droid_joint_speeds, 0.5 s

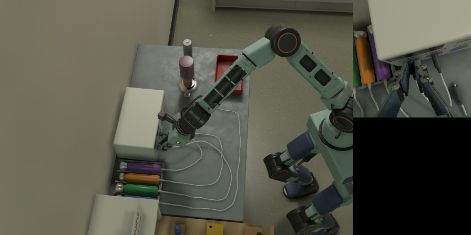R joints -129 -46 -121 96 -72 48 -117, 651 -155 66, 42 -21 -88, -43 -90 1, 13. Torso joints 284. Camera 737 630 1612, -9 -49 -87, -96 29 -6

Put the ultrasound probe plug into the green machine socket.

[0.00, -0.01, 0.01, -0.01, 0.03, 0.03, -0.02, 1.00, 0.000]
